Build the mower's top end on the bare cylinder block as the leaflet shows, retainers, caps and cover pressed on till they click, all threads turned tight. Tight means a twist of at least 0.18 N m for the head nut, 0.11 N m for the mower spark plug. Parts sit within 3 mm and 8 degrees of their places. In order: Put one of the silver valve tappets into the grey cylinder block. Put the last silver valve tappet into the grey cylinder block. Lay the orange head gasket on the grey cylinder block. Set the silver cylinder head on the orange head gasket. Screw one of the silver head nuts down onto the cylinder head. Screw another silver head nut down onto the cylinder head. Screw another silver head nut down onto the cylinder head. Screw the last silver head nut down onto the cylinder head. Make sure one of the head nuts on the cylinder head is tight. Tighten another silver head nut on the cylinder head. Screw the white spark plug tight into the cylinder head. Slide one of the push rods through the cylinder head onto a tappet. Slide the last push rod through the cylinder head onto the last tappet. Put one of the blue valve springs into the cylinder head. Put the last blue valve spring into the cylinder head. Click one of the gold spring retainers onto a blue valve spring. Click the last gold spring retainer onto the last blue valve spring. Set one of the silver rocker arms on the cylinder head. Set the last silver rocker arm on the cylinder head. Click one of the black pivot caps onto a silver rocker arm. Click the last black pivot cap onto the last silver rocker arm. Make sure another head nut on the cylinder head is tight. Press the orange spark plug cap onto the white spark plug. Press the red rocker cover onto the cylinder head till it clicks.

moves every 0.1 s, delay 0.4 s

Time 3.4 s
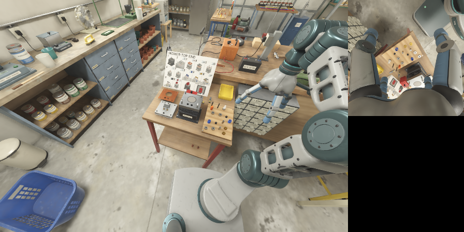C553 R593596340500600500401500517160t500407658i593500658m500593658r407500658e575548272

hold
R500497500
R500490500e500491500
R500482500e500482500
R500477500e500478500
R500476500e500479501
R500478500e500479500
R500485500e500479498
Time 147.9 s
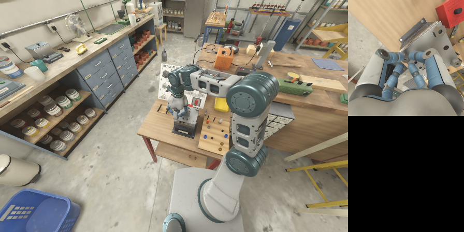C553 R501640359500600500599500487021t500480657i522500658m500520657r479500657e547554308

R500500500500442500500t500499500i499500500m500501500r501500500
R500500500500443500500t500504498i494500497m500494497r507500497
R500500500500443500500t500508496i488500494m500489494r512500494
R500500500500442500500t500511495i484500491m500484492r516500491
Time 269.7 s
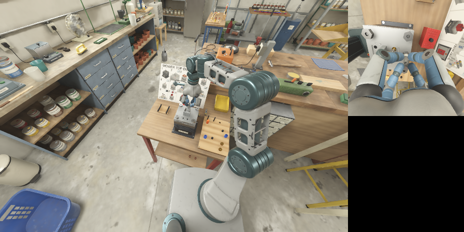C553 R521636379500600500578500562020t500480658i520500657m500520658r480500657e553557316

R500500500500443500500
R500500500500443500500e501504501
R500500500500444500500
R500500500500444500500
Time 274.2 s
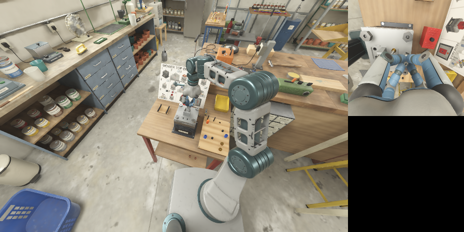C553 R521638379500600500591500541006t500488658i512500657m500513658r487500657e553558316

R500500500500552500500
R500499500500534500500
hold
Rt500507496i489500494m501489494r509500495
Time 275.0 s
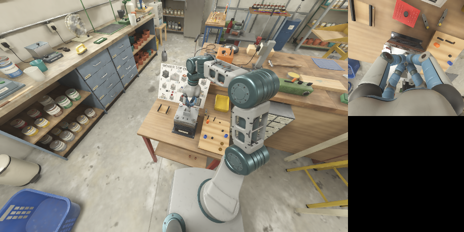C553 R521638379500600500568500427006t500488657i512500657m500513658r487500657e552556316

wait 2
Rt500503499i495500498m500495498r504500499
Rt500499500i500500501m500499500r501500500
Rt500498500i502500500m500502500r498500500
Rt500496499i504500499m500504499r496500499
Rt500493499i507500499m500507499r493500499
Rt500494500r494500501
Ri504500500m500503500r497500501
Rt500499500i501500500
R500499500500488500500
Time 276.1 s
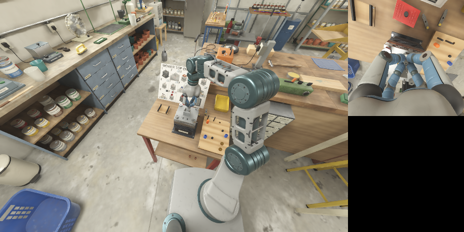C553 R521638379500600500568500427012t500485657i515500657m500516658r484500657e552556316

R500498500500465500500e503503500
R500497499500449500500
R501497499500444500500
R500498500500444500500
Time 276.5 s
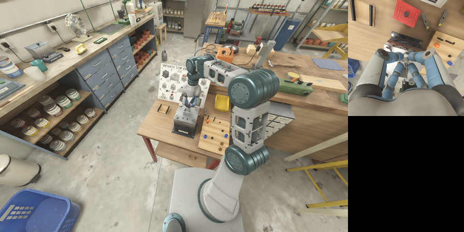C553 R521638379500600500570500428021t500480657i520500657m500520657r480500657e552556316

R500499500500443500500
R500500500500443500500
R500500500500443500500
R500500500500444500500
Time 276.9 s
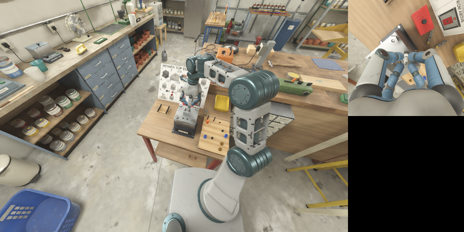C553 R521637379500600500600500493021t500480657i520500657m500520657r480500657e553557316

R500499500500444500500e502504500
R501500500500443500500
R501500500500443500500
R499500501500443500500
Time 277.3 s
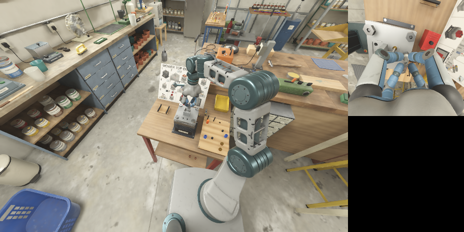C553 R521637379500600500571500570021t500480657i520500657m500520657r480500657e553557316

R499500500500443500500
R500500500500444500500
R500500500500444500500
R500500500500443500500e502504499
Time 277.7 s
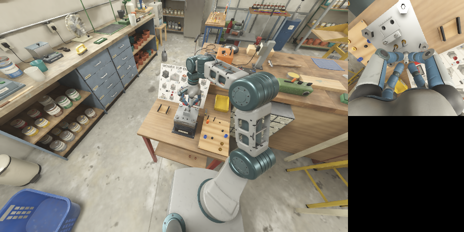C553 R521636379500600500495500600021t500480657i520500657m500520657r480500657e553558316

R500500500500443500500
R501500500500443500500
R500500500500443500500
R500500500500444500500
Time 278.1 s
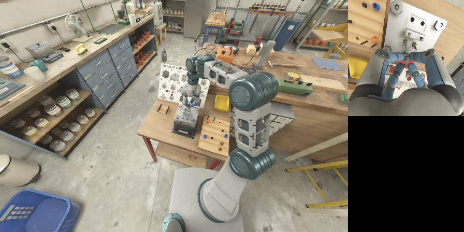C553 R521637379500600500422500563021t500480657i520500657m500520657r480500657e553558316

R500501500500444500500
R500503500500443500500
R500503500500443500500
R500502499501456500500t500504500i496500500m500495500r505500500
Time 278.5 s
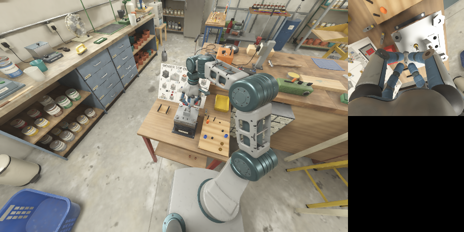C553 R521636379500600500401500484021t500480657i520500657m500520657r480500657e554559316

R500501500501478500500
R500500500t500504500i496500500m500495500r505500500
Rt500504500i495500500m500495500r505500500
Rt500504500m500495500r505500500
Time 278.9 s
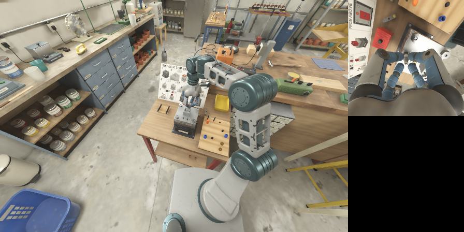C553 R521637379500600500444500417021t500480657i520500657m500520657r480500657e554560316

Rt500504500i495500500m500495500r505500500
Rt500501500i499500500m500498499r501500499
Rt500503498i495500497m500494496r506500496
Rt500506496i490500494m500489494r510500494
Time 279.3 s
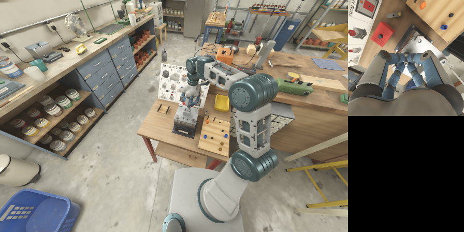C553 R521638379500600500454500411010t500485657i515500657m500514658r486500658e554560316

Rt500507496i487500493m500487493r513500493
R500500500500513500500e501503500
R500500500500535500500
R500500500500550500500
R500500500500556500500i489500494
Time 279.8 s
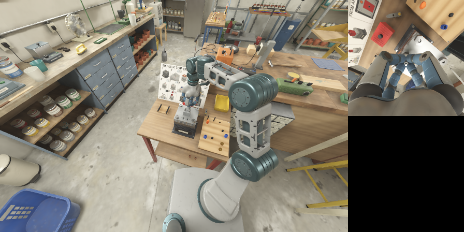C553 R521638379500600500454500411007t500487657i513500657m500513658r487500657e554560316

R500499500500557500500
R500499500500557500500
R500500500500557500500
R500500500500557500500e500502501
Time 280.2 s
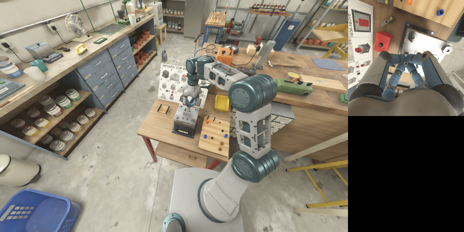C553 R521638379500600500421500439006t500487657i513500657m500512657r488500657e554560316

R500499500500557500500
R500499500500556501500
R500500500500556501500
R500500500500557500500
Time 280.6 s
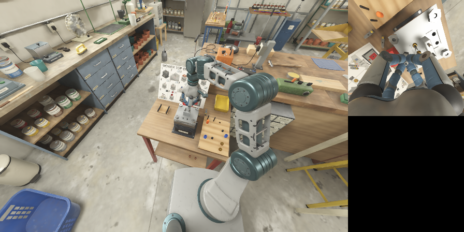C553 R521638379500600500402500519006t500487657i513500657m500512657r488500657e553559316

R500500500500557500500
R500499500500557500500
R499499500500557500500
R499500500500557500500e501502499
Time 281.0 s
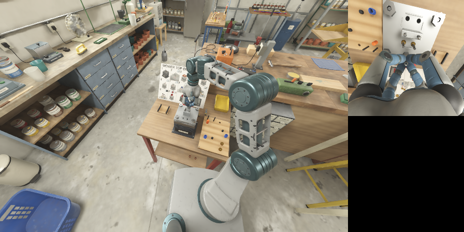C553 R521638379500600500448500586006t500487657i513500657m500512657r488500657e553559316

R500500500500557501500
R500499500500557501500
R499500500500557500500
R499500500500556500500
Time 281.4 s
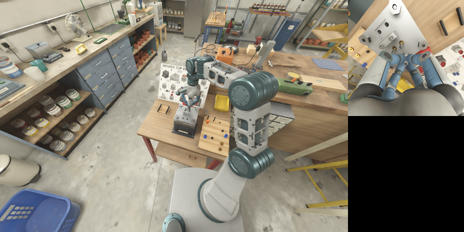C553 R521638379500600500530500595006t500487657i513500657m500512657r488500657e552558316

R499499500500556500500
R500499500500557500500
R500500500500557500500
R500500500500557500500e500500500
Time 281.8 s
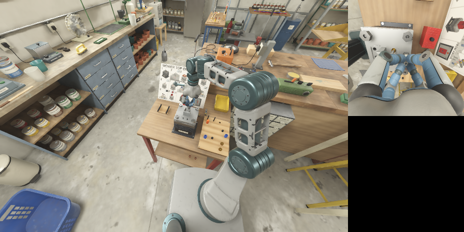C553 R521638379500600500591500541006t500487657i513500657m500512657r488500657e553558316

R499499500500544500500
R500499500500522500500
hold
hold
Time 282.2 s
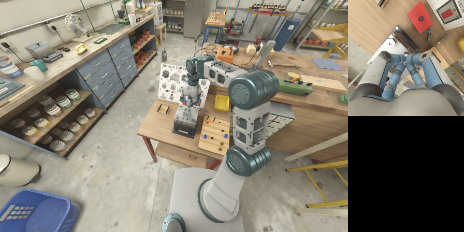C553 R521638379500600500591500460006t500487657i513500657m500512657r488500657e552557316

Rt500505498i492500496m500491496r509500496
Rt500502500i497500499m500497499r503500499
Rt500499500i501500500m500501500r499500500
Rt500497500i503500500m500503500r497500500
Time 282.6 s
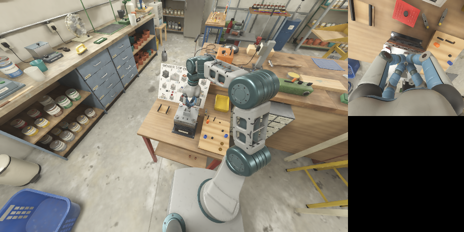C553 R521638379500600500568500427006t500487657i513500657m500512657r488500657e552557316

Rt500495499i505500499m500505499r495500499
Rt500494500i506500500m500507499r493500499
Rt500496500i504500500m500505500r495500500
hold
R500500500500496500500
R500499500500477500500
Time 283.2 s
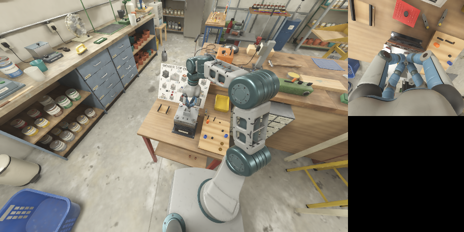C553 R521638379500600500568500427012t500484657i516500657m500515658r485500657e552556316

R500498500500456500500
R500497500500446500500
R500497500500443500500
R500498500500443500500
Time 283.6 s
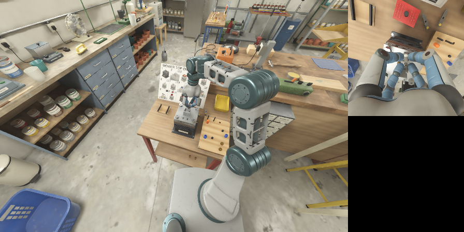C553 R521638379500600500570500428021t500480657i520500657m500520657r480500657e552557316

R500500500500443500500
R500500500500443500500e503504499
R500500500500444500500
R501500500500444500500
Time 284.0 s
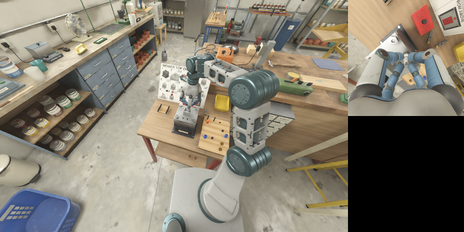C553 R521637379500600500600500493021t500480657i520500657m500520658r480500657e552557316

R500500501500443500500
R500500500500443500500
R500500500500443500500
R500500500500443500500
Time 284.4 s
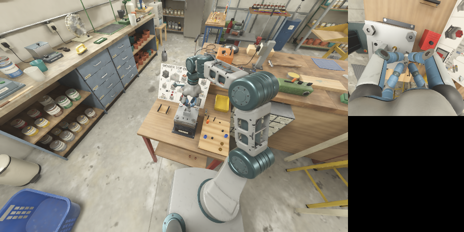C553 R521637379500600500572500570021t500480657i520500657m500520658r480500657e553558316

R500500500500443500500
R500500500500444500500e502505500
R500500500500444500500
R500500500500443500500
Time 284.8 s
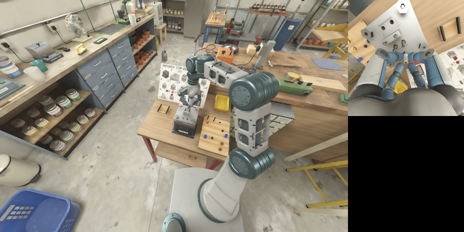C553 R521637379500600500495500600021t500480657i520500657m500520658r480500657e553558316

R500500500500443500500
R500500500500443500500
R500500500500444500500
R500501500500444500500
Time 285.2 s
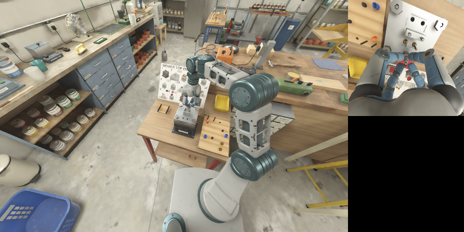C553 R521637379500600500423500563021t500480657i520500657m500520658r480500657e554559316

R500502500500443500500
R500502500501443500500
R500502500501447500500t500504500i496500500m500495500r505500500
R500501499500467500500
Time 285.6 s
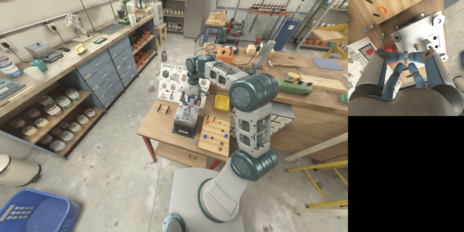C553 R521637379500600500401499484021t500480657i520500657m500520658r480500657e554559316

R500501500500488500500i496500500m500495500r505500500
Rt500504500i496500500m500495500r505500500
Ri496500500m500495500r505500500
Rt500504501i496500501m500494500r505500500
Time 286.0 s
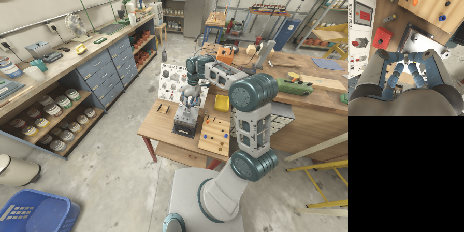C553 R521637379500600500444500417020t500481657i519500657m500520658r481500657e554560316

Ri501500500m500500499r500500499
R500500500t500513492i479500487m500478486r521500487
Rt500526481i461500468m500460467r539500468
Rt500534471i452500452m500450450r549500451
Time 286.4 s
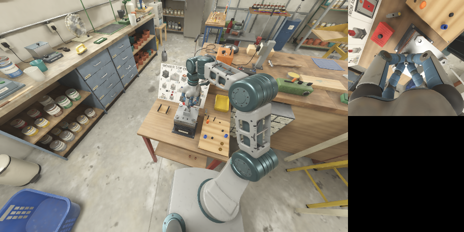C553 R521638379500600500454500411009t500486657i514500657m500514658r486500658e554560316

R500499500500504500500t500532473i453500453r547500453
R500499500500523500500m500452452e501502500
R500498500500545500500i454500454
R500498500500556500500
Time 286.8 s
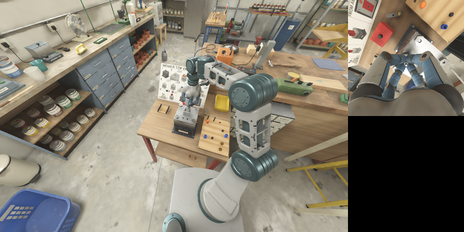C553 R521638379500600500453500411004t500489656i512500656m500512657r489500657e554560316

R500499500500558499500
R500498500500558499500
R500498500500558500500e501501499
R500498500500558500500
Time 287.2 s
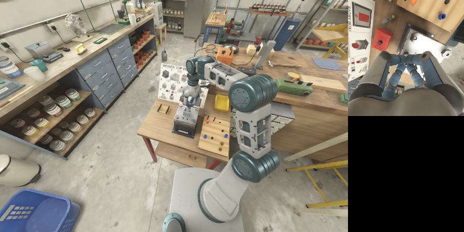C553 R521638379499600500427499432003t500489655i512500656m500511657r489500656e554560316

R500498500500557500500
R499498500500557500500
R499498500500558500500
R499498500500558500500
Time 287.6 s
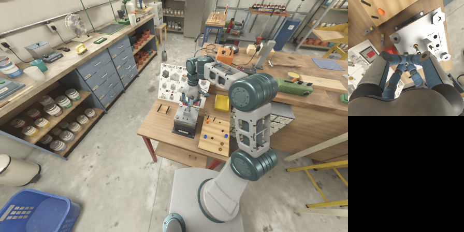C553 R521638379500600500401500511003t500489655i512500656m500511657r489500656e554560316

R499498500500558500500
R499498500500558500500e500502501
R499498500499558500500
R499498500500558500500
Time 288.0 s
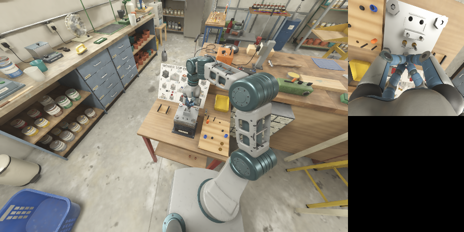C553 R521638379500600500443500582003t500489655i512500656m500511657r489500656e553559316

R499498500500556500500
R500498500500546501500
R500498501500536501500
R499498501500531500500
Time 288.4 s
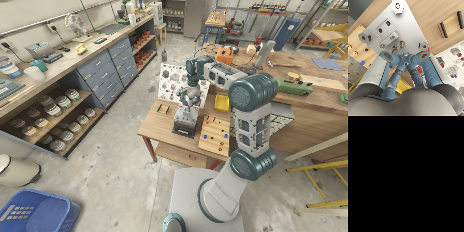C553 R521639379500600500525500597003t500489655i512500656m500511657r489500656e553559316

R499498500500530500500
R500498500500530500500
R500498501500530500500
R500498501500530500500
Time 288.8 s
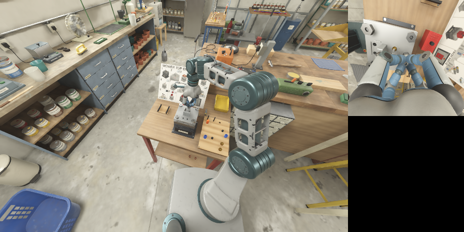C553 R521639379500600500581500558003t500489655i512500656m500511657r489500656e553558316

R500498500501530501500
R500498500501531501500e502501499
R500498501500528500500
R500498501500518500500
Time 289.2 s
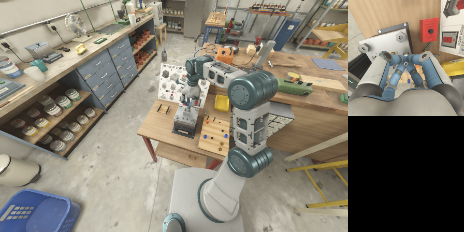C553 R521639379501600499598500518003t500489655i512500656m500511657r489500656e552558316

hold
hold
hold
R500498500500513500500t500531475m500452451
